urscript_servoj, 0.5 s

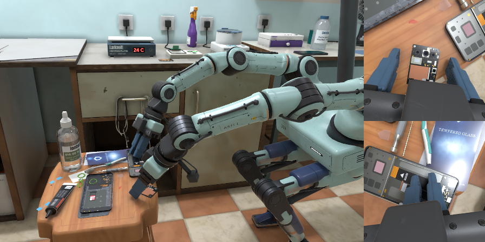R joints -12 65 6 39 -24 38 -12, 635 1 512, 46 25 -85, 50 -87 2, 13. L joints 10 61 22 37 -16 48 -49, 627 176 508, 39 -34 -86, -67 -75 0, 75. Torso joints 23. Camera 693 821 984, -23 -89 -40, -97 23 4
servoj([-0.2173, 1.1415, 0.1026, 0.6835, -0.4245, 0.6578, -0.2155]) # right
rq_move(218) # right
servoj([0.1787, 1.0651, 0.3839, 0.6499, -0.2868, 0.8412, -0.8590]) # left
rq_move(53) # left
set_torso([0.023])

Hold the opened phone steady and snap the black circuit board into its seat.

servoj([-0.2155, 1.1536, 0.1033, 0.6721, -0.4243, 0.6614, -0.2192]) # right
servoj([0.1413, 0.9516, 0.2732, 0.8683, -0.3019, 0.6461, -0.5787]) # left
rq_move(52) # left
